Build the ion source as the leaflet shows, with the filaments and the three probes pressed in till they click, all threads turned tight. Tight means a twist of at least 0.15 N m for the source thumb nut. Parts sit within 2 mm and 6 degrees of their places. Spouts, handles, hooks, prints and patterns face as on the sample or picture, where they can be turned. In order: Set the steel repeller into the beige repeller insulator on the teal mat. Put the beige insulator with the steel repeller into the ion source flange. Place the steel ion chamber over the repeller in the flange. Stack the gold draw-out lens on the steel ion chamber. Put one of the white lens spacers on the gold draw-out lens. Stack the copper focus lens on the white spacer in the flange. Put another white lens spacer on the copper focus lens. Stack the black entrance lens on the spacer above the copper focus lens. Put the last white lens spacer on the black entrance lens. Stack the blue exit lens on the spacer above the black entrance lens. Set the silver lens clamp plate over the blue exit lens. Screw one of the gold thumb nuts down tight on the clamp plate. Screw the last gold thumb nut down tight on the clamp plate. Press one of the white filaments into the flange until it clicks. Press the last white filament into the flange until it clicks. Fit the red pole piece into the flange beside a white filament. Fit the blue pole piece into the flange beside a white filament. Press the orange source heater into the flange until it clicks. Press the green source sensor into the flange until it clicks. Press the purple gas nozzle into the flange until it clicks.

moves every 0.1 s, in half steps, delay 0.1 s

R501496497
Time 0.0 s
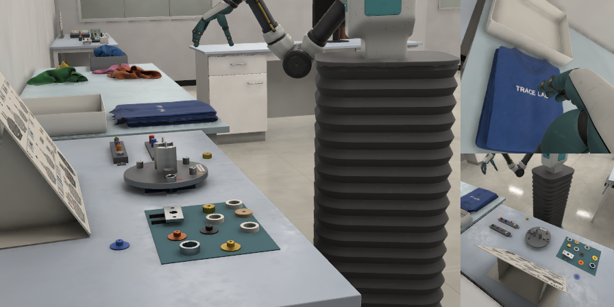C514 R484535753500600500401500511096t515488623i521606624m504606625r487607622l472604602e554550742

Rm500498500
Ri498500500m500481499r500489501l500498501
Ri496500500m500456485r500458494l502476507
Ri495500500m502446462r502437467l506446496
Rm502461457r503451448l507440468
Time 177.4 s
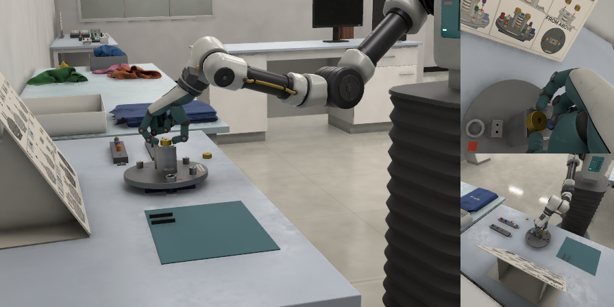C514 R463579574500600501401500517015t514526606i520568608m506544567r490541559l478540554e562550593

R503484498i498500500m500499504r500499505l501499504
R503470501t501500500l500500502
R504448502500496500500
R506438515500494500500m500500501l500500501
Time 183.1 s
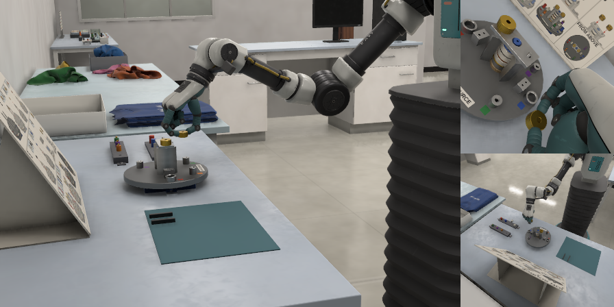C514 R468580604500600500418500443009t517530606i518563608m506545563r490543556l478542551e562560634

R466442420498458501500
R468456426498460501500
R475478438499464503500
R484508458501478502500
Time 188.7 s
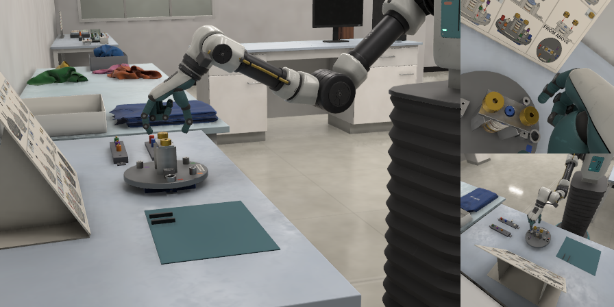C514 R463573587499600500401499487044t515506620i515587621m506543574r490540566l479540559e559554606

R508496502499460498500
R508498502500462500500
R505504501500472500500
R507512500500484500500
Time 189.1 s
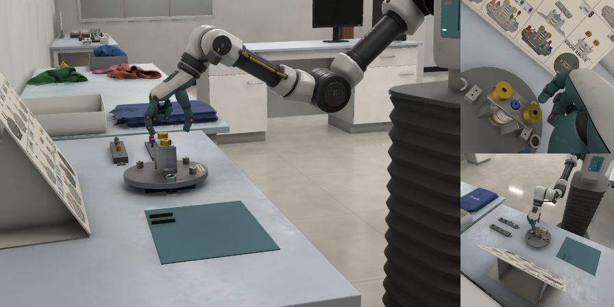C514 R464573587500600500407500462044t515506620i515587621m506543574r490540566l479540559e558555611

R514510503
R521504508
R519498517
R511496522
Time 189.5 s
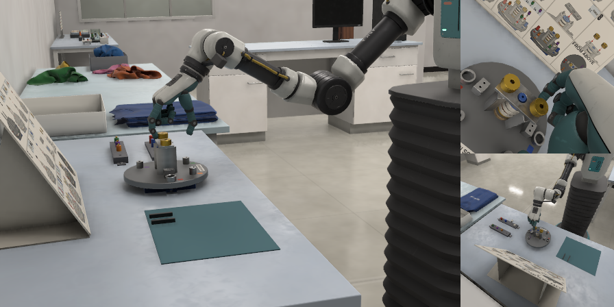C514 R466575588500600500409500458046t515506620i515591621m506543574r490540566l479540559e559556614

R508496525
R513496522i500491499
R513496513i500490499
R509498504i501491499
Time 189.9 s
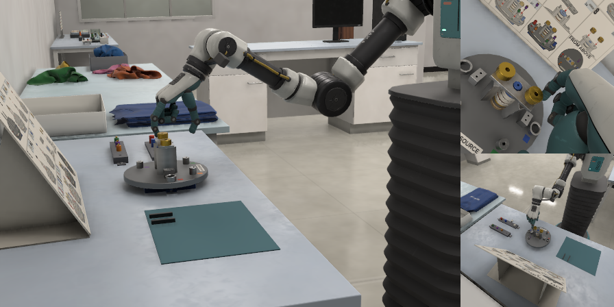C514 R467575592500600500409500458046t515507620i514592621m506543574r490540566l479540559e560558617

Rt498500500i501493500
Ri501495501
Rt500500501
Rt501500500i501498501
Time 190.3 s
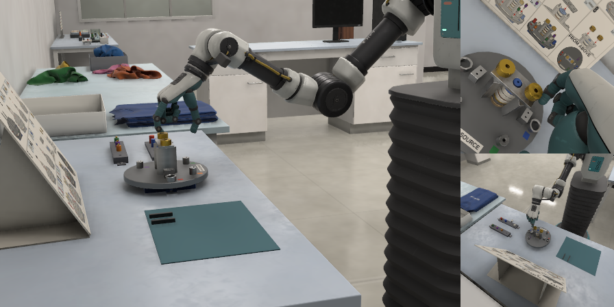C514 R468575593500600500409500459042t513507620i514584621m506543574r490540566l479540559e561559618

R510496497i501500501
R519496496t501500500i502501501
R524496490i502501500
R524498481i502501500
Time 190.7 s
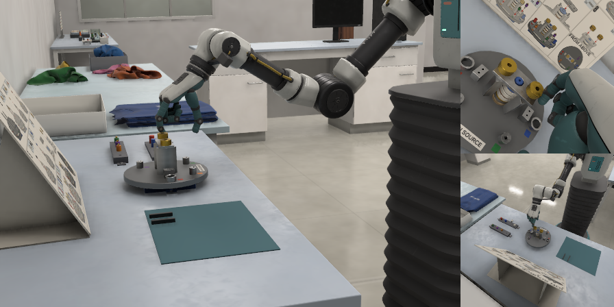C514 R469575593500600500409500459042t515507620i514585622m506543574r490540566l479540559e561559618

R520498472
R513498467i502504500
R501498467i502507500
R491500473i502509500
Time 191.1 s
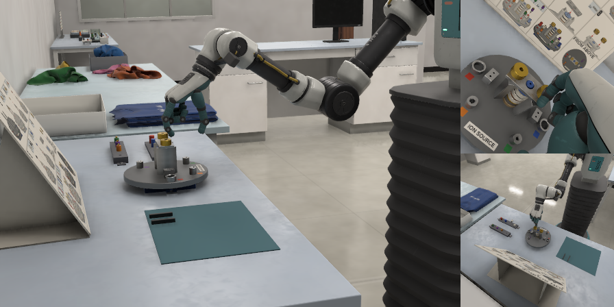C514 R473574589499600500409499459040t515507620i516580621m506543574r490540566l479540559e564561616

R482500485i501510500
R479498496i500509500
R479494508i499506500
R481494516
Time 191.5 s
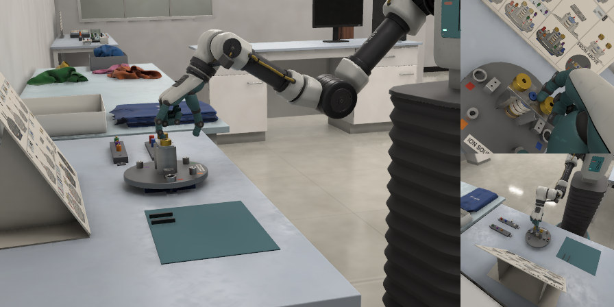C514 R469575586500600500409500458044t515507620i518589621m506543574r490540566l479540559e562559613

R488494523
R493494527i498498500
R504496526i498496500
R512496523i498493500
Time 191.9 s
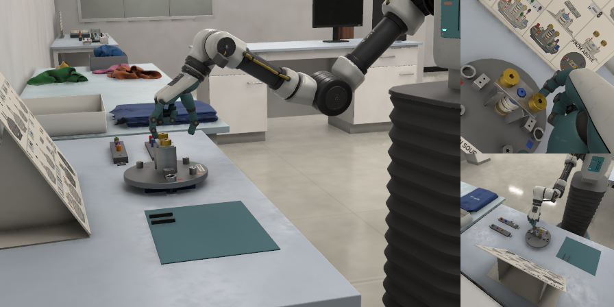C514 R467575590500600500409500458047t515507620i517595621m506543574r490540566l479540559e560557615

R520496514t499500500i498492500
R525496506i499491500
R525498492t499500500i500492500
R525496483i501493500
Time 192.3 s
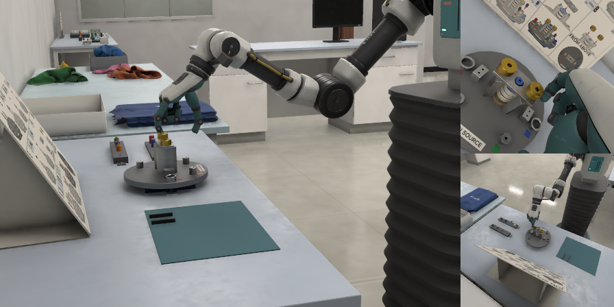C514 R469575593500600500409500459044t514507620i513588621m506543574r490540566l479540559e561559618

R520496474
R513498467i502499500
R502498468t501499499i502503500
R493500472t501499500i502506501
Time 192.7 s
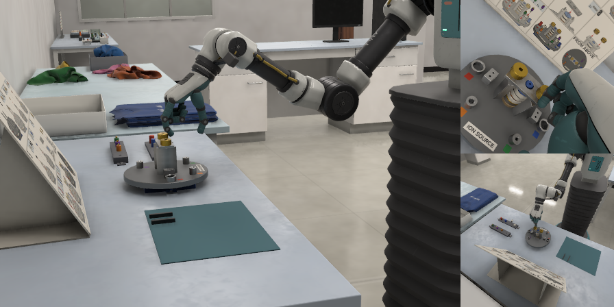C514 R472574589500600500409500459039t514507620i514579620m506543574r490540566l479540559e564561616

R484500484i501509501
R480500493i500510501
R476498507i499510500
R480496517i498508500
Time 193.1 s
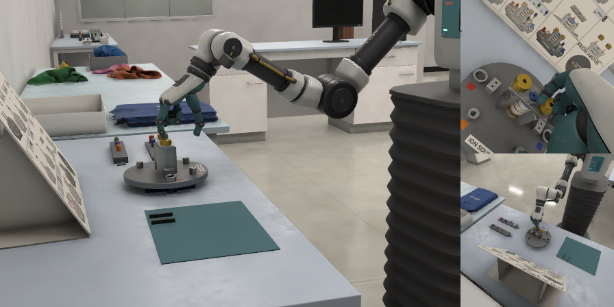C514 R470575586500600500409500458043t515506620i517585621m506543574r490540566l479540559e562559612

R486494520i498506500
Ri497501500
Ri498498500
Ri498496500
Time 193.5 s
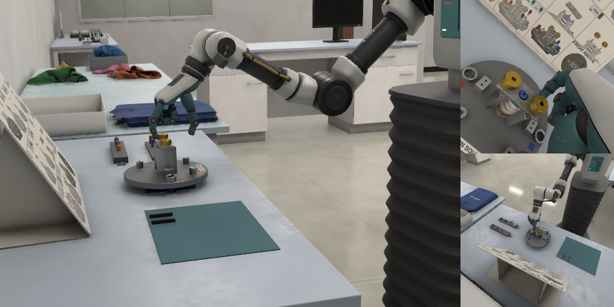C514 R467575589500600500409500458047t515506621i515594621m506543574r490540566l479540559e560557614

Ri499495500
Rt499500500i499493500
R503496505i500492500
R502496515i500492500
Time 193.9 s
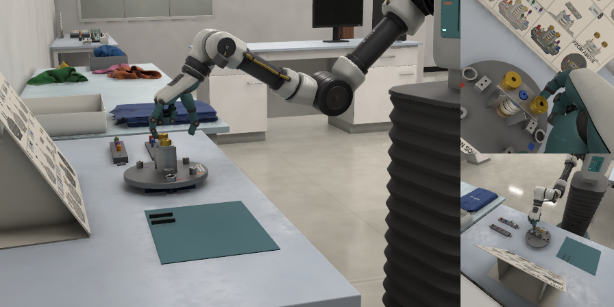C514 R467575588500600500409500458047t515506621i514593621m506543574r490540566l479540559e560557614

R504496523i500491500
R512496523i500490500
R519496517i501489500
R525496506
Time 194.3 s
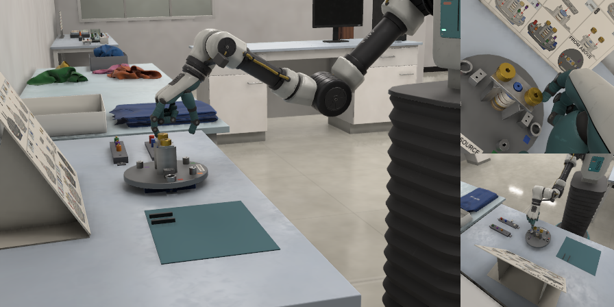C514 R467575593500600500409500459044t514506621i513588621m506543574r490540566l479540559e560558617

R526496494
R523496484
R518498475t501500500i502499500
R511500472i502502500
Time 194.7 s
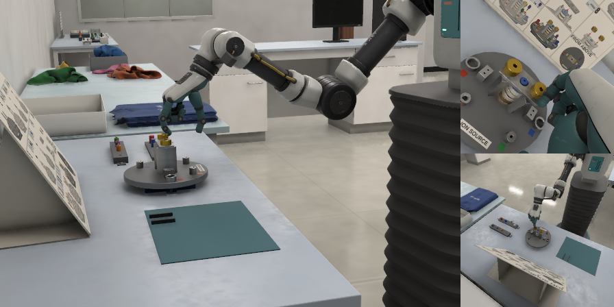C514 R471575592500600500409500459040t514506621i514580620m506543574r490540566l479540559e563560618

R504498472i502505500
R494498474i501507500
R485498483i500508501
R480498493i500509501
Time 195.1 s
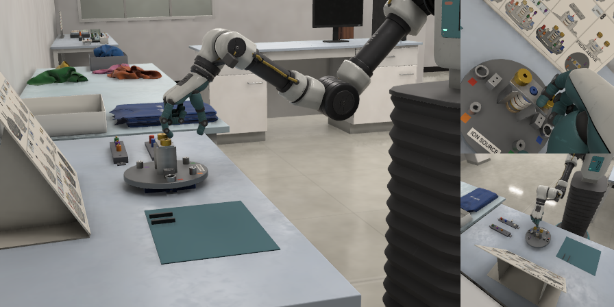C514 R472575587500600500409500459040t515506621i516580620m506543574r490540566l479540559e563560614

R477498504i499510501
R479496515i498509500
R482496525i498508499
R491496531i497503499
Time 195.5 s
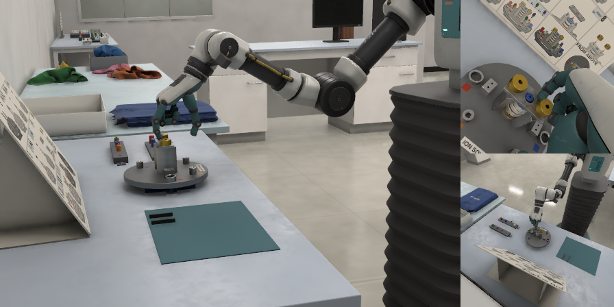C514 R468575587500600500409500458046t515506621i517592621m506543574r490540566l479540559e561558613

R501496530i497498500
R512494523i497495500
R518494515i499494500
R522496506t499500500i500494501
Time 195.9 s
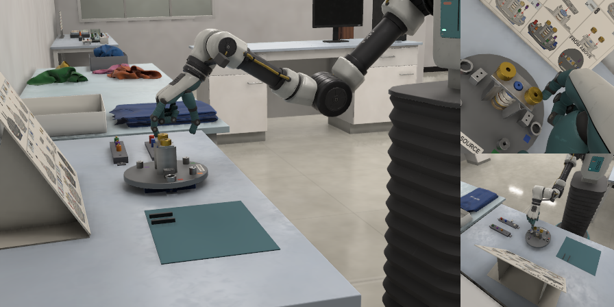C514 R467575592500600500409500458047t515506621i514593620m506543574r490540566l479540559e560558617

R524498493i501494501
R523496484i502494501
R520498474i502495500
R515498466i503497500
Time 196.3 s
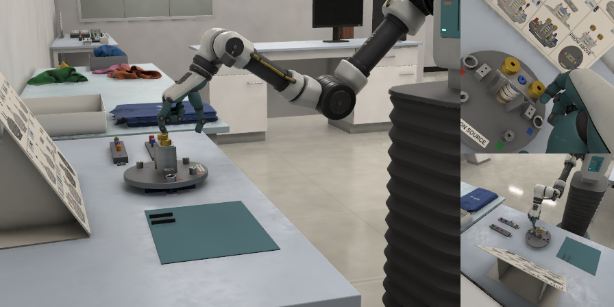C514 R471575593499600500408500460043t514506621i513586621m506543574r490540566l479540559e563560618

R505498465
R494498471t501500499i502505500
R485500483i501507500
R479498492t501500500i501508501
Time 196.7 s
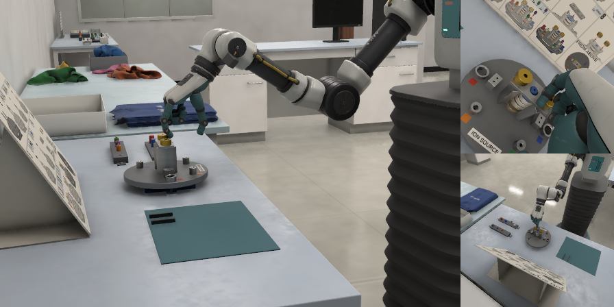C514 R472575587500600500409500459040t515507620i516581621m506543574r490540566l479540559e563560614

R477496504i499509500
R479496515
R484496524i498506500
R490494529i498502500
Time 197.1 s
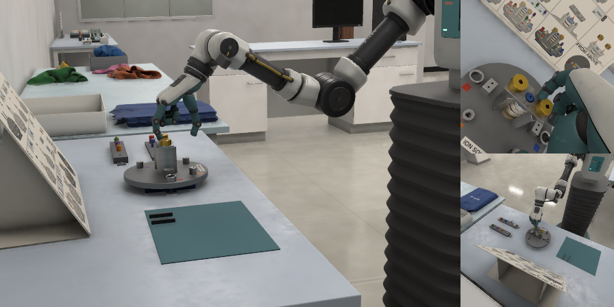C514 R468575587500600500409500458046t515507620i518591621m506543574r490540566l479540559e561558613

R500494531i498498500
R510496524i497495500
R517496518i498493500
R523496507t499500500i499492501
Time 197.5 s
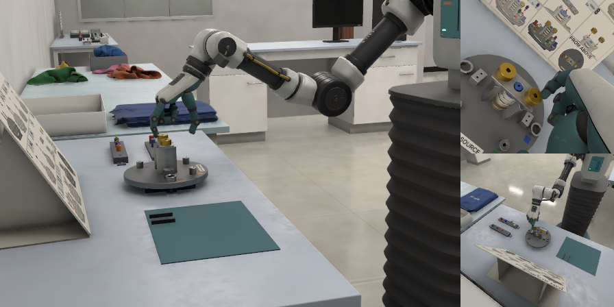C514 R467575592500600500409500458047t515507620i514594621m506543574r490540566l479540559e560558617

R525496495t498500500i500492501
R523496484i501492500
R518496475i502494500
R515498466
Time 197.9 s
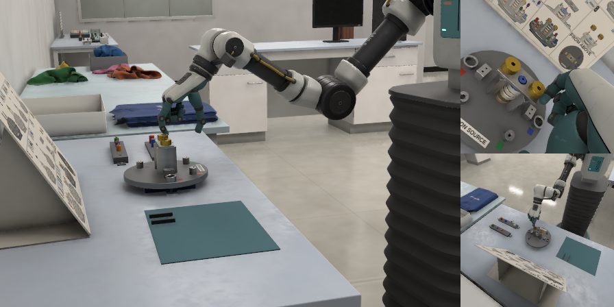C514 R471575593500600500409500459042t513507620i513584621m506543574r490540566l479540559e563560618

R506498466t501500500i502502500
R494498471t502500500i502505500
R485498483i501507500
R480496493i501508500
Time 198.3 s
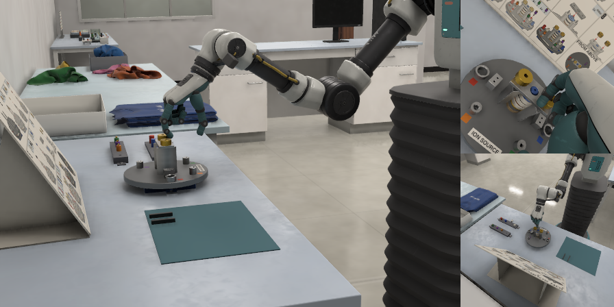C514 R472575587500600500409500459040t515507620i516580621m506543574r490540566l479540559e563560613

R478494506i500509500
R479494515i499510500
R480496517i498512501
R484496516i497515500
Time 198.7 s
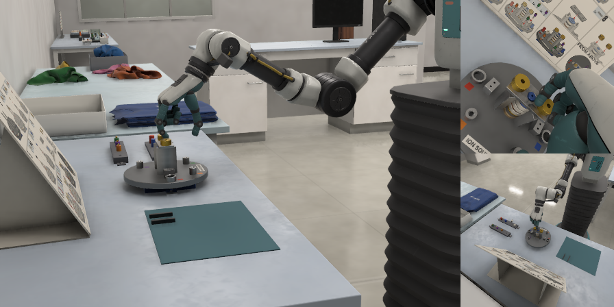C514 R469575586501600499410500457039t515507620i520579621m506543574r490540566l479540559e561558613

Ri496517500
Ri494519499
Ri493521499
Rt499500500i492522498
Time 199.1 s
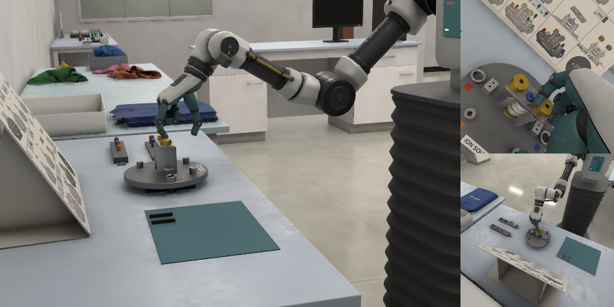C514 R469575587501600499410500456039t515507620i521579621m506543574r490540566l479540559e560558614

Rt500500499i490518497
R487490513t501507493i495496487
R484476512503502501500t501512486i496493486
R479470512502494503500t501511488i497490489
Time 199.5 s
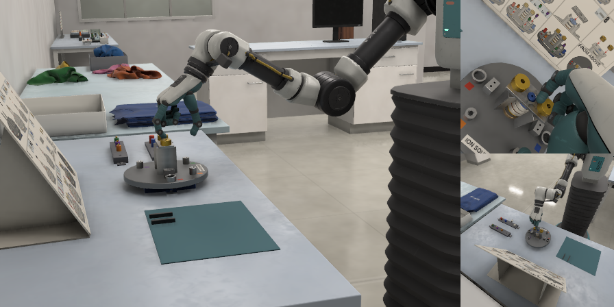C514 R468575586501600499410500456036t516512616i519583615m506543574r490540566l479540559e560558614

R481474511502480503500t500508493i498488495
R487492494500468500500t501505498i501494499
R483496487500464500500i501495500
R482498485500462500500
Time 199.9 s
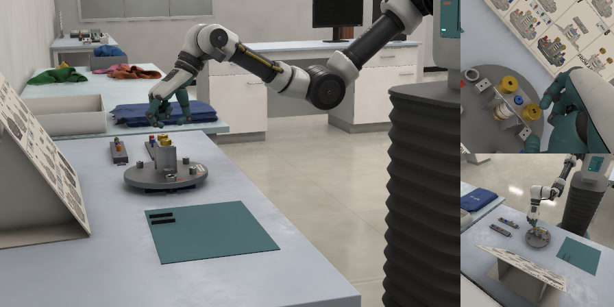C514 R464572588500600500418500443020t517522606i517571607m506543574r490540566l479540559e556553615

R481502488498462501500
R484504493498462501500t500501500
R488508495498462501500t500502499i500497499m500500499r500500499
R495510496501464502500t500502500i499500500m500501500r499500500
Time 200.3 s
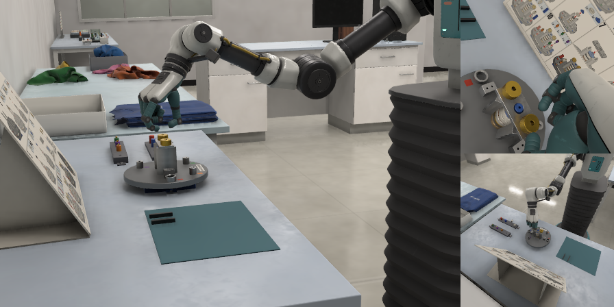C514 R460573586500600500433500426017t517524606i517568607m506543574r490540566l479540559e550547616

R501514497501472502500t500503499i500496499m500500499r500500499
R503516498500482500500t500500501i500501501m500500501r500500501
R503518501500492500500
R503512501
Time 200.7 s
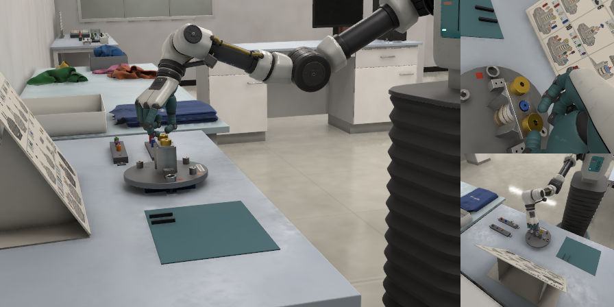C514 R459576585500600500448500414013t517526606i517566607m506543574r490540566l479540559e547542616

R504506500
hold
Rm500500499
hold
Rt500505500i500495500
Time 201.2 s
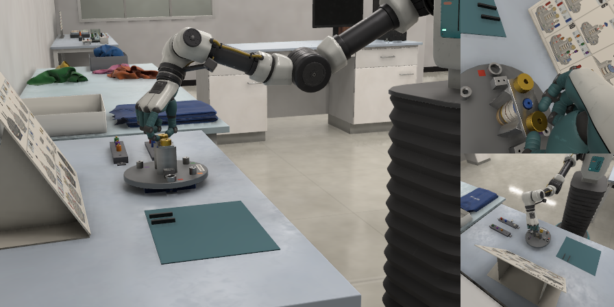C514 R460579585500600500449500414015t517525607i517568608m506543574r490540566l479540559e547543616

hold
Ri501495500
Rt500498499i500499499
Rt501505497i501493497m500500499r500500498l500500499
Rt501512494i502488493m500500497r500500497l500500497
Rt502516493i503485492m500500497r500500497
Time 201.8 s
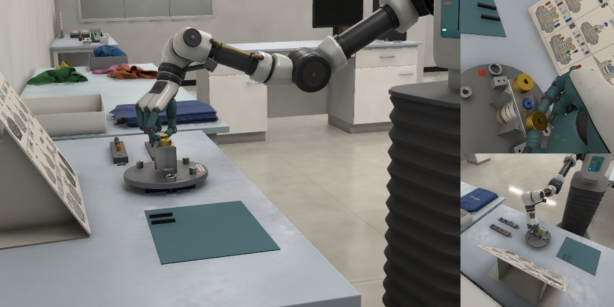C514 R460579585500600500449500414011t517527607i518564608m506543574r490540566l479540559e547543616

Rm500500497r500500497l501500498
R503496501500508500500t502517492i503483491m500500497r500500497l501501498
R503496501500546500500m500500497r500500497l501501498
R504496500500584500500t501516492m500500497r500500497l500500498
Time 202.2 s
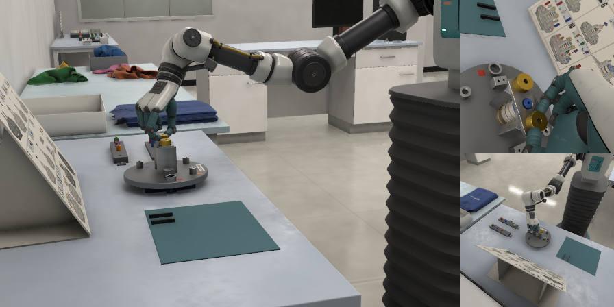C514 R459579586500600500448500415008t518530606i521563608m506543569r490540562l479540556e548543616

R508496498500610500500m500500497r500500497l500500498
R508496498500608500500
R505496497501574502500t506516492m500500497r500501498l500501498
R502496499501536502500t509515492i493484490m500501498
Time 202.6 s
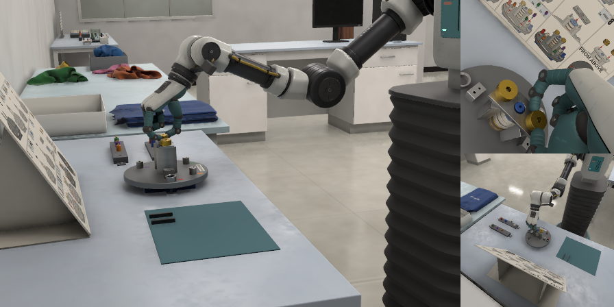C514 R460579586501600500412501453006t513531606i529561608m506543566r490540559l479540553e556552611

hold
Rt511515491i496482488m500501499r499501499l500501499
Ri501482488m500501499
Rt505509496i501490495
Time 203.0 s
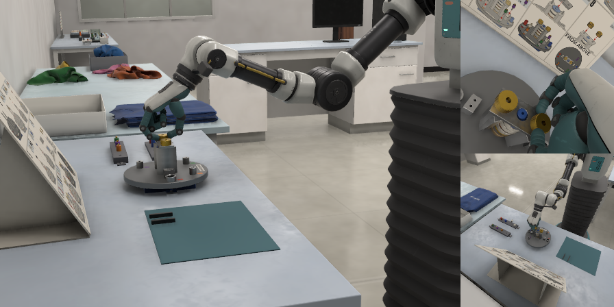C514 R461578584500600499404500474008t513531608i518563609m506544564r490541557l478542551e558553608

Rt498500500i499500500m500499501r501499501l500499501
Rt497498500i499503501m500499501
Rt498496500i500505500
Rt499495499i499506499m500500503r500500502l500500501
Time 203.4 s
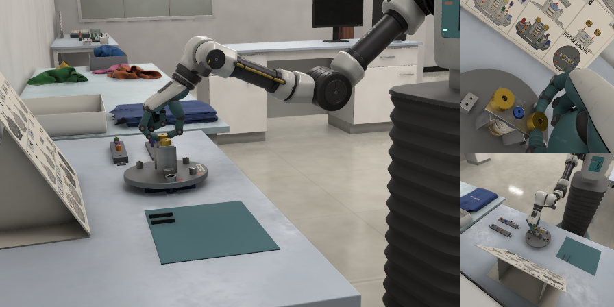C514 R460578586500600500403500474010t514529608i520564610m506544564r491540557l478541552e558553608

Rt502497499i498503498m500500506r499500504l501499504
Rt503499499i498500499m500500506r500499503l500499503
Rt503501500m500500506r500500505l500500503
R503496498500476500500t502501500i499499500m500500504l500500503
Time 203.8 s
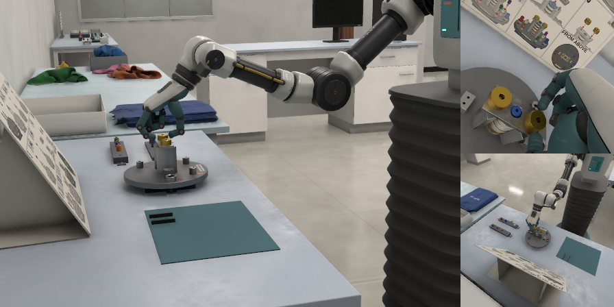C514 R460579586500600500403500475016t515525606i518569608m506544569r490540561l478540555e558553608

R501498497500434500500m500500503r499501503l500500502
R499496498500400500500r500500502l501499503
R499496498500388500500l500500501
R501494497498406501500r500500501l500500501
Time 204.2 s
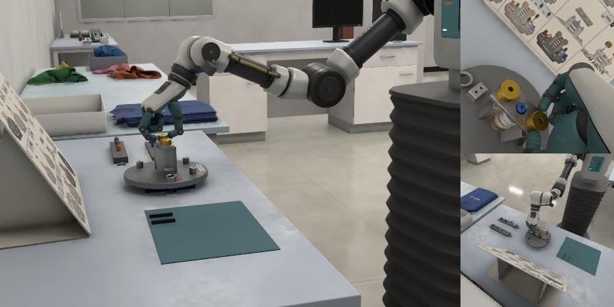C514 R460579586500600501418501443015t517526607i517568608m506544574r490540565l478540558e554550613

R503492498497444502500l500499501
hold
hold
hold
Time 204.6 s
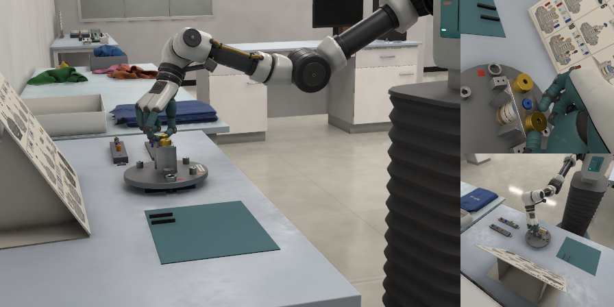C514 R459579585499600500450499414015t517526606i517568608m506544574r490540566l478539560e547543617

hold
R502498499
Rt501505500i501495500
hold
